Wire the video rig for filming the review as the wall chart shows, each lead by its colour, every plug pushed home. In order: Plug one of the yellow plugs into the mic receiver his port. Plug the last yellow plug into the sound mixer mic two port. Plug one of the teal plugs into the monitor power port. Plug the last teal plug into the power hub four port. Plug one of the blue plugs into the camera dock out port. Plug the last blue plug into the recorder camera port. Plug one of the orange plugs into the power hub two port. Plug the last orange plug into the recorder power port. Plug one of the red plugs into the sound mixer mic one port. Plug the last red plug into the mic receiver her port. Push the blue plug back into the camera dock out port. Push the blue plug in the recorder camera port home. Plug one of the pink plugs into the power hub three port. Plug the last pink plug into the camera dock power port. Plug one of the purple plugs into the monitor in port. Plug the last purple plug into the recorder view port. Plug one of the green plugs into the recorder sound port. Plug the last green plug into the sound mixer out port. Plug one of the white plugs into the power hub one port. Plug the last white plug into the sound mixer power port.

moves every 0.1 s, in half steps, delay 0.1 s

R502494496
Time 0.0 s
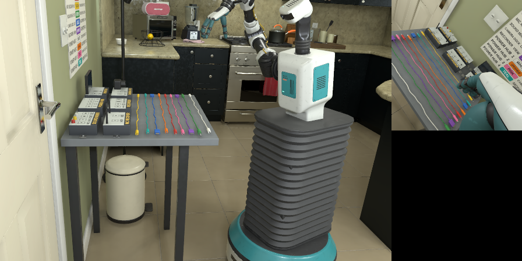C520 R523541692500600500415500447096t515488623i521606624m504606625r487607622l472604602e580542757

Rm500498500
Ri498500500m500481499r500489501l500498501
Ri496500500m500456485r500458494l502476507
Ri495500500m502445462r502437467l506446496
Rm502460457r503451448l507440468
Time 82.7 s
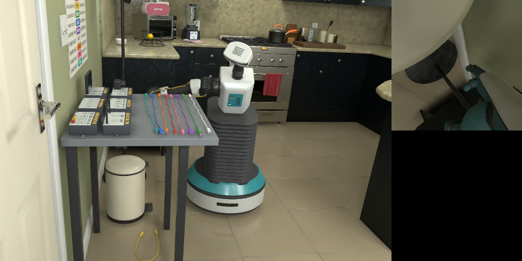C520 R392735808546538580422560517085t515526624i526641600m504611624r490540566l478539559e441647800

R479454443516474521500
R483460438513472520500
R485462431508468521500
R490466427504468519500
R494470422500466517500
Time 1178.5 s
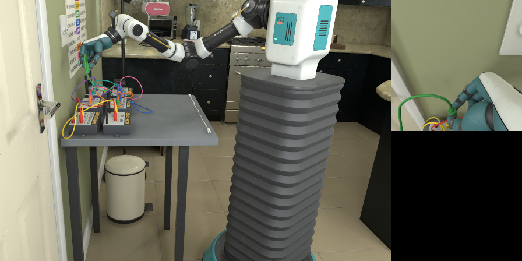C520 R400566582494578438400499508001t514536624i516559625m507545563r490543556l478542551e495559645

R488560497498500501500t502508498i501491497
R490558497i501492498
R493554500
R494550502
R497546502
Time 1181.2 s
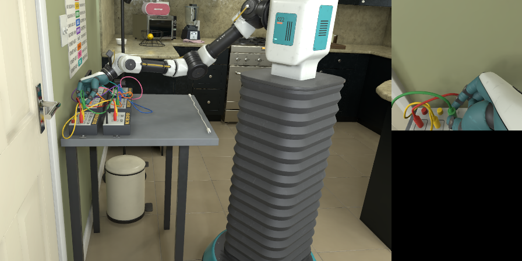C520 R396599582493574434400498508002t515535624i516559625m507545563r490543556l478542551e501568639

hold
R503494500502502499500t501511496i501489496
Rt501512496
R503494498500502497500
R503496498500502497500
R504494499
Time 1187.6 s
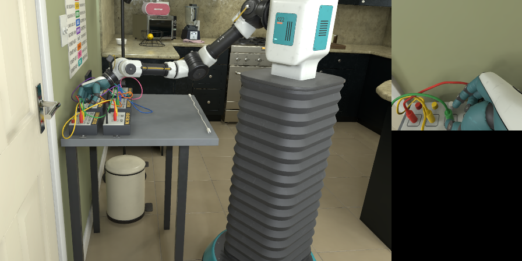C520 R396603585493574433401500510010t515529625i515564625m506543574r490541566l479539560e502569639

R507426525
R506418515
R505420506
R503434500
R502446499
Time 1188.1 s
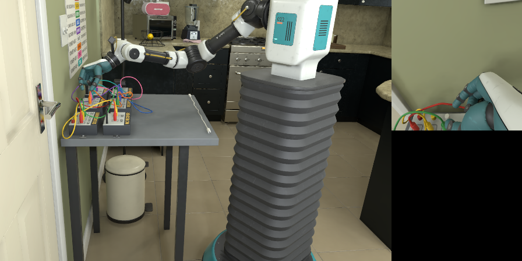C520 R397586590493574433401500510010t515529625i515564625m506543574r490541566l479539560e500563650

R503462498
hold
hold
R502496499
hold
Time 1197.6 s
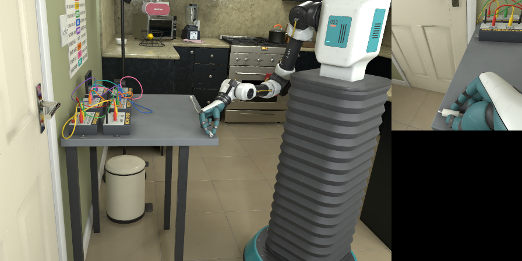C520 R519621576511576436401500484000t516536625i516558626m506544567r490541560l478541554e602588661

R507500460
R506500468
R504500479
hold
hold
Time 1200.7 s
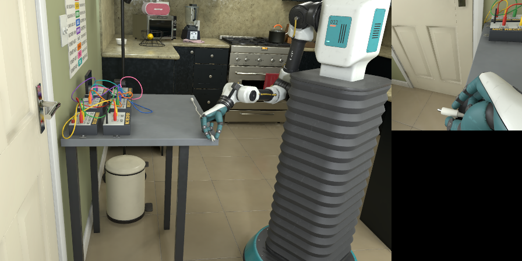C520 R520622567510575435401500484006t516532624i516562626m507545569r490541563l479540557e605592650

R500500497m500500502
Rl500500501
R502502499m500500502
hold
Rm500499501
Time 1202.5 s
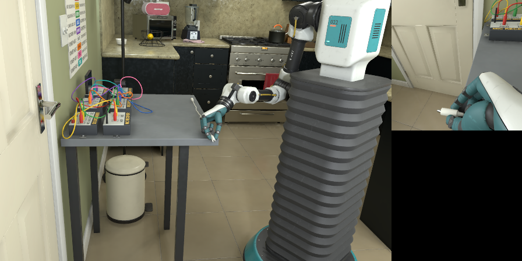C520 R520622567510575435401500484000t516535624i516557626m507544571r490540562l479539556e605592650

R502484499m500500497r500500497l500500498
R502480499m500500497r500500497l500500498
R502480499
R500484497m500500497r499501498l500501498
hold
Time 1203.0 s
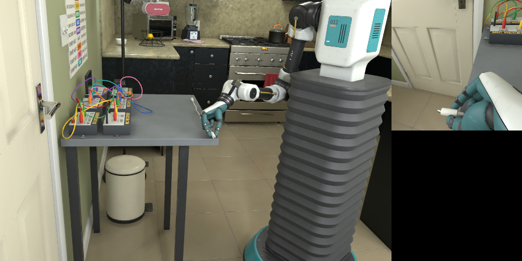C520 R520619567510575435401500484000t515535624i516558626m507544566r491540558l479540553e605592650

R502496499
Rm500501499r500502499l500501499
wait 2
R494474499503500500500
R486450501506500501500t500510497i501490497
R477428502510500503500t500511497i501489496m500500499r500501499
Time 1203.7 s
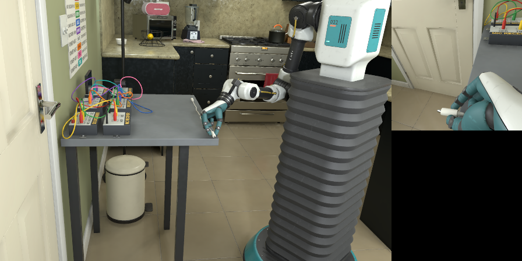C520 R520617567510576435401500484001t515535624i516558626m507545564r490542557l478542551e604591650

R472426506514502502500t500510497i501490497
R463422508522502503500t501510497
R456424511528502504500t501511497i502489497
R451432512535502506500i502488496
R450446513538504507500t501510497i502489496
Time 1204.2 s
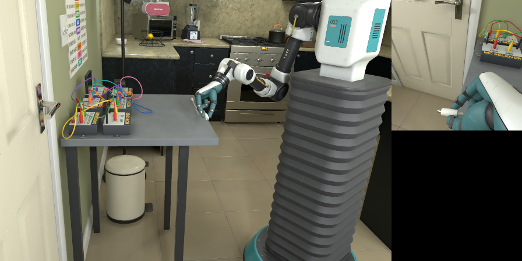C520 R512600570508584447401500485001t515536624i516558626m507545563r490543556l478542551e591590647

R450454513540504507500t501512496i502487495
R450454513540504507500t501514495i502486495
R450454513540504507500t502517494i503484494
R450456513540504507500t502518493i503482493
R451456515540504507500t502520493i503480492
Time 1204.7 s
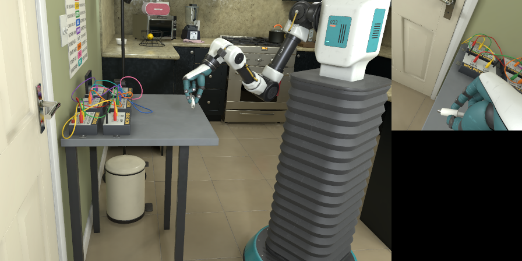C520 R499589575501597477401499488000t515536624i516558626m507545563r490543556l478542551e576586629

R452456516540504507500i504479491
R452458516538504507500t502520492
R453460518539504508500
R454464519539504508500
R456466521538504507500
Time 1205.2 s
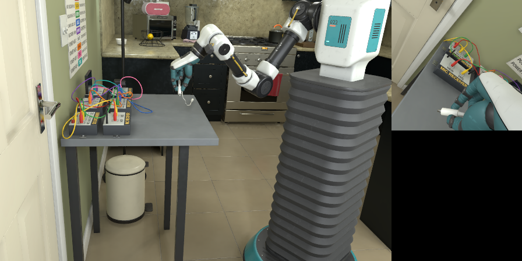C520 R486579580496599510400497491000t515536624i516557626m507545563r490543556l478542551e566578613

R455468524538504507500t502517494i503482493
R457470525538504507500t502519493i503480492
R457472525538504507500t502520492i504479491
R458472524536502508500
R461474525533502507500t502517494i503482493
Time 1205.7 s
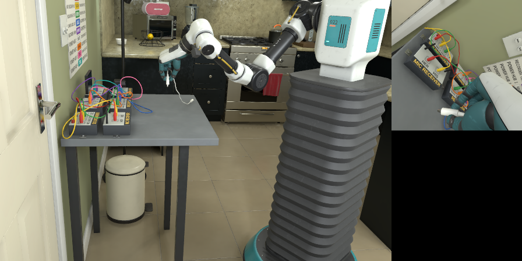C520 R474572587492591541400495493000t515536624i516558626m507545563r490543556l478542551e559570605

R467478520528502507500t502515495i503484494l500500499
R475482516524502505500t501509497i502490496
R481486512518502504500
hold
Ri501490497
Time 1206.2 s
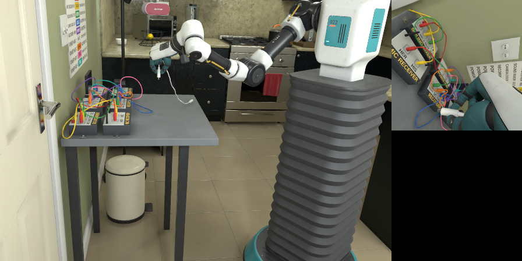C520 R465567593490579561401492493001t515535624i516558625m507545563r490543556l478542550e555565602

hold
R503496500
R503496500
hold
hold
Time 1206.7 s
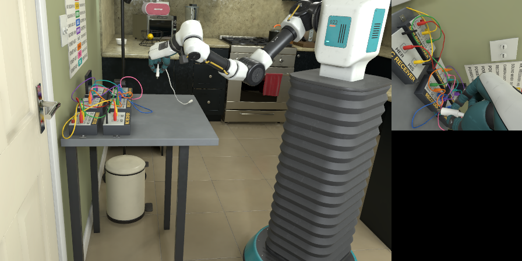C520 R465567593489578562401492493001t515535624i516558626m507545563r490543556l478542550e555565602

R506494501
hold
hold
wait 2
B503498500
B509493500
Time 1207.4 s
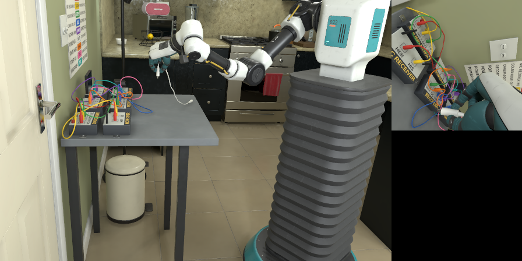C520 R465567593489578562401492493001t515536624i516558626m507545563r490543556l478542550e555565602

B518487500
B526481500
B533475499
B539471499
B543468499
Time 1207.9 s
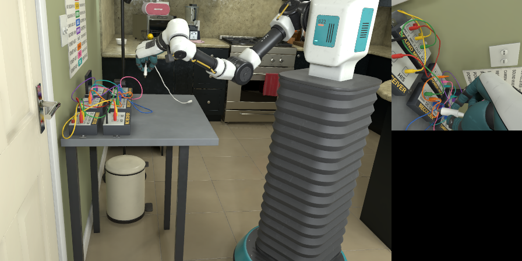C520 R450566592489578562401492493001t515535624i516558626m507545563r490543556l478542550e542565601

B544467500
B545467500
B544468500
B540471499
B536474499
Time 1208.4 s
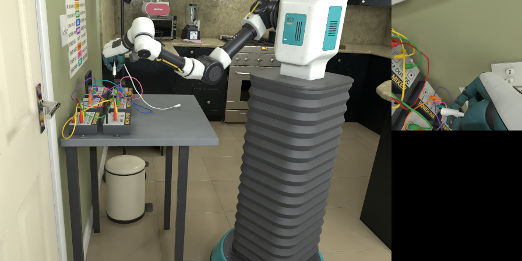C520 R421567588490578562401492493001t515536624i516558626m507545563r490543556l478542550e514565597

B529479500
B522484500
B513490500
hold
hold
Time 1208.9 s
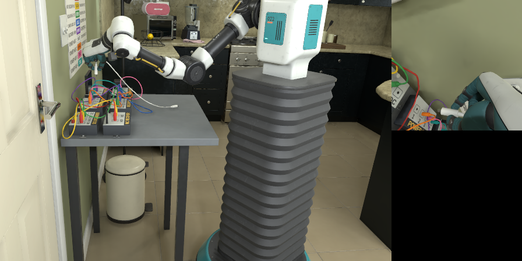C520 R406567587490578562401492494001t515536624i516558626m507545563r490543556l478542550e497565595

hold
hold
hold
hold
hold
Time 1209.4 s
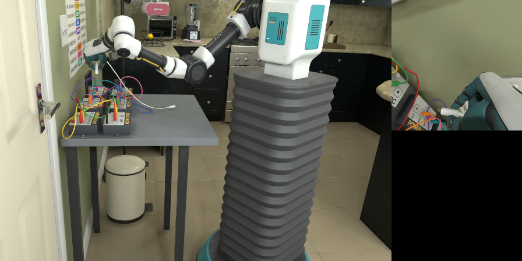C520 R407567587490578562401492494001t515536624i516558626m507545563r490543556l478542550e497565595

hold
hold
R493500518503500500500
R479506536507500502500
R468512557511500502500
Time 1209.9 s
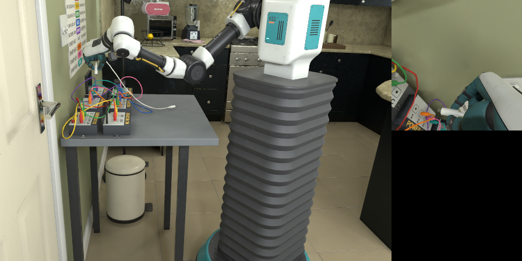C520 R406567589489577563401492493001t515536624i516558626m507545563r490543556l478542550e497565596

R464516565512500503500
R460516573512502503500
R459520571512502503500
R465526564512500503500
R471536555510500503500
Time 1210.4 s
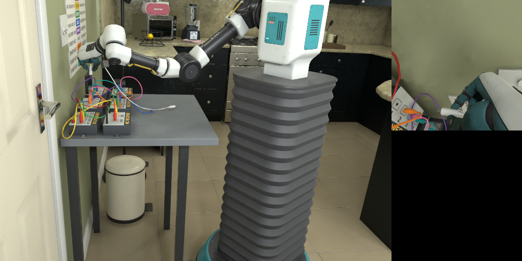C520 R395572606489570571401491494001t515536624i516558626m507545563r490543556l478542550e492565606

R480542540
R486546528
R494548515501498502500
R496546511
R499542506
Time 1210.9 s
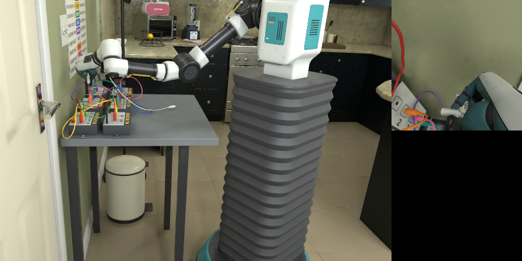C520 R391584614488567573401490493001t515536624i516558626m507545563r490543556l478542550e492566612

R501542504500500500500
R502538503
R501534502
R503532500
R503534500
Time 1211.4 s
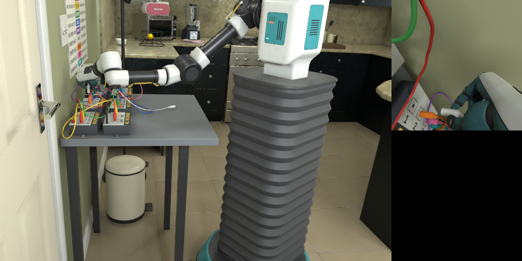C520 R390594615488567573401490493001t515536624i516558626m507545563r490543556l478542550e493568613

R503532500
R502528499
R503516498
hold
hold
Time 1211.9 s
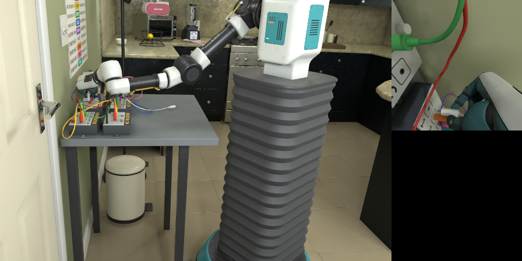C520 R390602614488567573401490493001t515536624i516558626m507545563r490543556l478542550e494568612

R504496502
hold
hold
R503498500497500500500
R502500499496500498500
R503500500496500498500
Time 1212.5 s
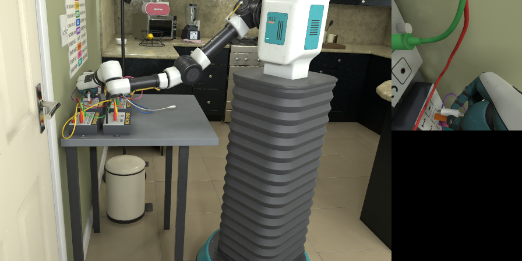C520 R390602615488568572401490493001t515536624i516558626m507545563r490543556l478542550e494568612

R503500500496498498500
R503502500494498499500
R503502500494498499500
R503500500494500499500
R503502500495500496500
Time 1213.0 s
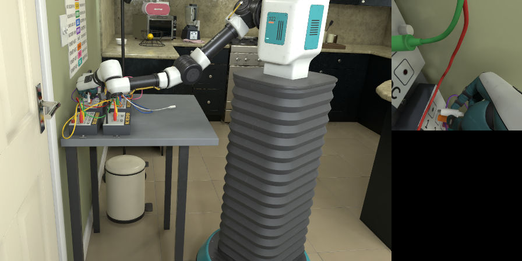C520 R390603615488571570401491492001t515536624i516558626m507545563r490543556l478542550e494568613

R502502499495498496500
hold
hold
R503496500
hold
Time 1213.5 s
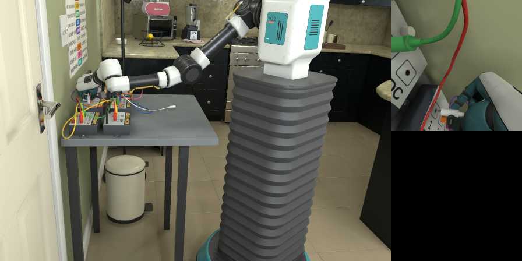C520 R390605614489573567401493492001t515536624i516558626m507545563r490543556l478542550e493568613

hold
R503498500
R503500500
R503502500
R503502500
R504502499
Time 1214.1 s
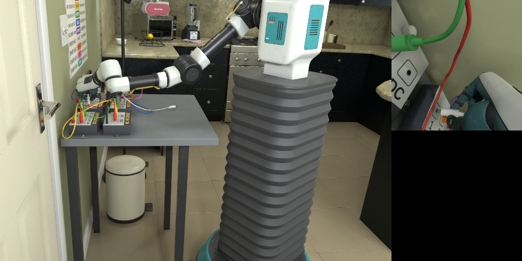C520 R390605615489573567401493492001t515536624i516558626m507545563r490543556l478542550e493568613

R504502499
R506502501
R506504501t500510497i502488496
R506506501t501512496i503486495
R506506501t502514496i503484494
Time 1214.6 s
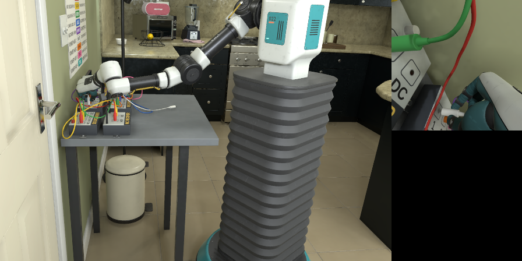C520 R390606614489573567401493492001t514536624i516558626m507545563r490543556l478542550e494568613

R506506501t502516495i503482493
Rt503518494i503480492
R503500500t504520493i503478491
R503498500
Rt504518493
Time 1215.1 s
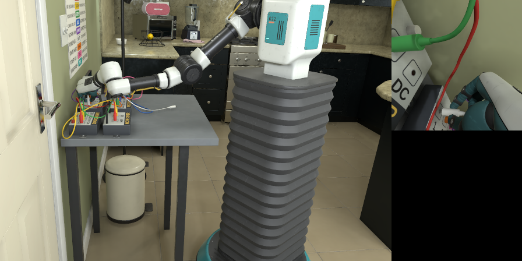C520 R390607614489573567401492492000t514537624i521558626m507545563r490543556l478542550e494568613

Rt505517493
Rt504518493i495480491
hold
hold
hold
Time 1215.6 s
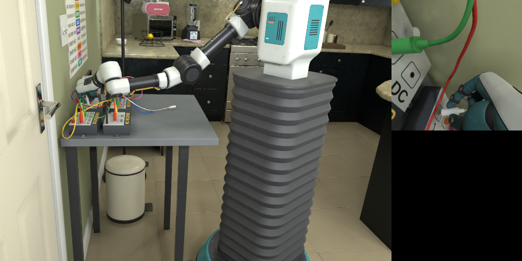C520 R389606614488573567401492491000t513539624i525557626m507545563r490543556l478542550e494568613

R508500504
R509500506
R510500507
R512500509
hold
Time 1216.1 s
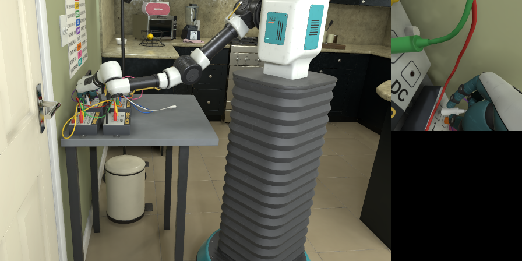C520 R390606614488573567401492491000t513539624i525557626m507545563r490543556l478542550e494569614

hold
hold
R508502504t503515494i494483493
R507502502t503513495i493486494
R507500502t503511496i495487495
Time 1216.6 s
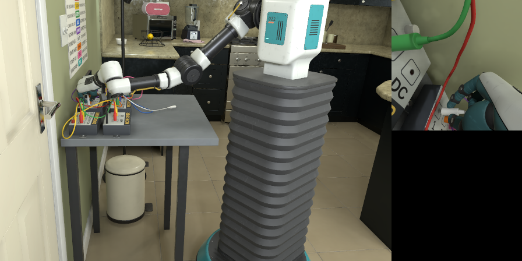C520 R390606615488573567401492491000t513538624i523558626m507545563r490543556l478542550e494569614

R504498502t503511497
R501496502t502510497i501488496
Rt501509498i501489497
Rt500508498i501491497l501500501
Rt501505499i501493498m500500502r500499502l501500502
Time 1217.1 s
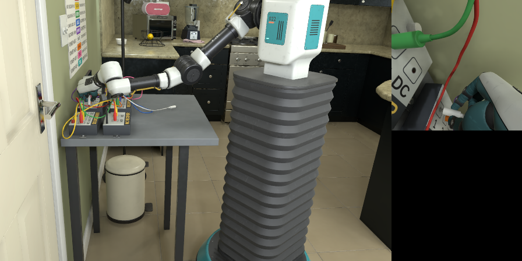C520 R390607615489573567401493492001t512536624i516558626m507545563r490543556l478542550e494569614

Rm500499503r500499503l501499503
Rm500499504r500499503
Rt502506498l500499502
R504496499498500504500
R504498499496500508500
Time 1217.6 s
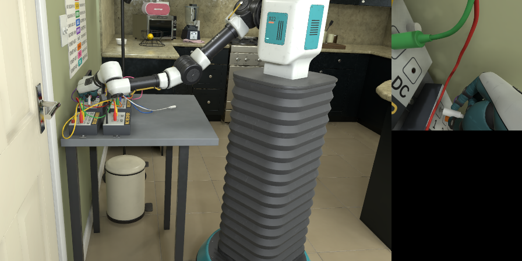C520 R390607615489573567401493492001t512535625i516558626m507544567r490542559l479540554e494569614

R506498498496500511500
R506498498494500512500
R505498496495500514500
R503498498495500514500t501507499r500499501
R503498498496500511500t501508498i501492497
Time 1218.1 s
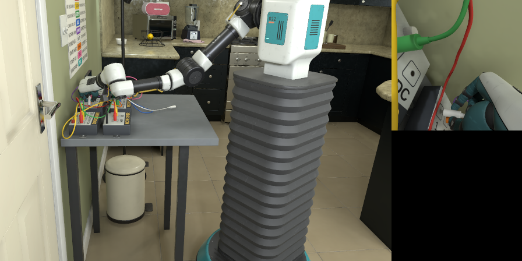C520 R390607614483574564402484492001t511535624i516558626m507544567r490542559l478540554e496572616

Ri502491497m500500499r500500499
Rt502508498l500501499
Rt503506499i501493498
Ri500494498
Rm499500501r500500501l501499501
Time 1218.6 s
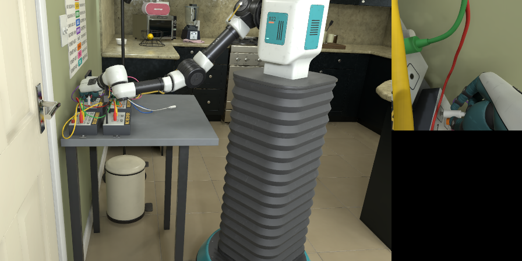C520 R390607614479575563402479493000t510536624i516558626m507544566r490542559l478541553e498573617

R501496502502500493500
R500496500505500486500
R499496498504500482500
R500498497504500482500
R500498500504500482500
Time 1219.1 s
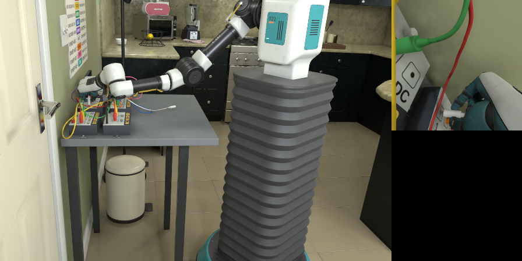C520 R390607614485575565401487492000t510535624i516558626m506544567r490542560l479540554e495570615

R502498499505500484500
R503498500502500489500
hold
hold
Ri501492498
